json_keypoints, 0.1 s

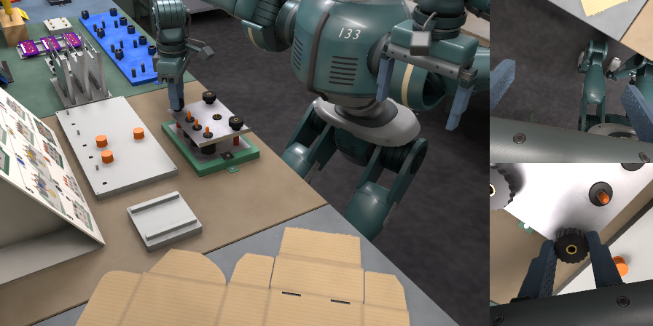R 364 -233 96, 0 0 -100, 79 61 0, 32. L 308 319 284, 0 0 -100, 0 -100 0, 110. Base. Camera 958 595 657, -57 -57 -60, -71 70 0
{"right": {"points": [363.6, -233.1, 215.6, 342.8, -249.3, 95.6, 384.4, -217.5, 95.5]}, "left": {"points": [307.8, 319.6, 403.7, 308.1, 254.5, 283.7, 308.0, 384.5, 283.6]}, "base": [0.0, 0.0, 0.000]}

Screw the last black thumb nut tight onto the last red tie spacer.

{"right": {"points": [363.6, -233.3, 212.7, 353.6, -235.4, 92.7, 373.3, -232.0, 92.7]}, "left": {"points": [308.4, 319.3, 403.5, 308.6, 254.2, 283.5, 308.5, 384.2, 283.4]}, "base": [0.1, 0.0, 0.000]}
